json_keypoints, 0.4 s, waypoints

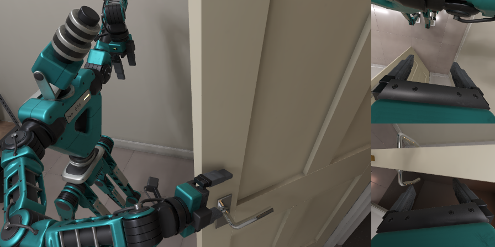R 647 -273 1237, 55 73 -41, 10 42 90, 94. L 211 190 1251, 0 0 -100, 0 100 0, 94. Camera 676 -608 1757, -21 71 -67, 97 25 -4
{"right": {"points": [580.7, -360.8, 1285.2, 641.1, -297.5, 1185.3, 652.9, -249.3, 1287.9]}, "left": {"points": [211.3, 190.2, 1371.2, 211.3, 247.1, 1251.1, 211.4, 133.1, 1251.2]}}

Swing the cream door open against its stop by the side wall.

{"right": {"points": [544.1, -316.6, 1284.0, 602.3, -249.4, 1185.3, 613.0, -203.1, 1289.0]}, "left": {"points": [211.0, 189.9, 1371.3, 211.0, 246.8, 1251.3, 211.1, 132.8, 1251.4]}}
